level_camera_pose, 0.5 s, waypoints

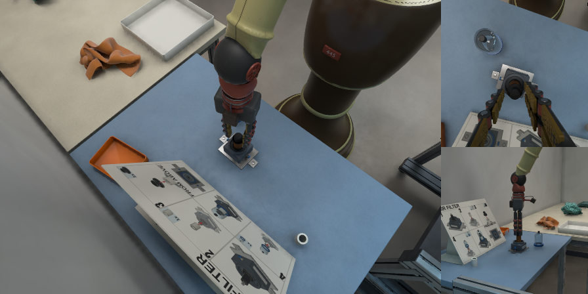R 8 607 319, 0 100 0, 91 0 -41, 42. Base. Camera 717, -6 90 42, 100 6 0
R502652330500600500591500459042 B500500500

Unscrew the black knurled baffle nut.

R502652330500600500591500460000
